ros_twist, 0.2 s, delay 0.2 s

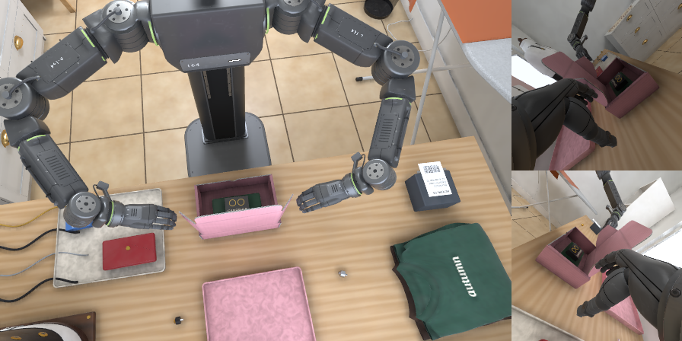R 508 -217 155, 9 27 -96, 7 96 27, 73, tips 13 -4 104, 18 81 105, 3 82 105, -10 82 103, -23 83 88. L 523 218 156, 8 -27 -96, 0 96 -27, 74, tips 13 4 104, 17 -82 105, 4 -82 105, -10 -82 102, -23 -83 88. Base. Camera 745 -7 1035, -36 8 -93, 16 99 2

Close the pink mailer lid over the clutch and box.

right_twist: {linear: {x: 0.022, y: 0.019, z: 0.012}, angular: {x: 0.29, y: 0.48, z: -0.44}}
right_gripper: {position: 0.046}
right_thumb: {thumb_x: 0.002, thumb_y: 0.036, thumb_z: 0.000}
right_index: {index_x: 0.000, index_y: -0.018, index_z: 0.000}
right_middle: {middle_x: 0.000, middle_y: -0.010, middle_z: 0.000}
right_ring: {ring_x: 0.000, ring_y: -0.006, ring_z: 0.000}
right_little: {little_x: 0.000, little_y: 0.000, little_z: 0.000}
left_twist: {linear: {x: 0.015, y: -0.022, z: 0.013}, angular: {x: -0.27, y: 0.46, z: 0.46}}
left_gripper: {position: 0.047}
left_thumb: {thumb_x: 0.000, thumb_y: -0.036, thumb_z: -0.001}
left_index: {index_x: 0.000, index_y: 0.021, index_z: 0.000}
left_middle: {middle_x: 0.000, middle_y: 0.014, middle_z: -0.002}
left_ring: {ring_x: 0.000, ring_y: 0.010, ring_z: 0.000}
left_little: {little_x: 0.000, little_y: 0.016, little_z: 0.007}
cmd_vel: {linear: {x: 0.000, y: 0.000}, angular: {z: 0.00}}
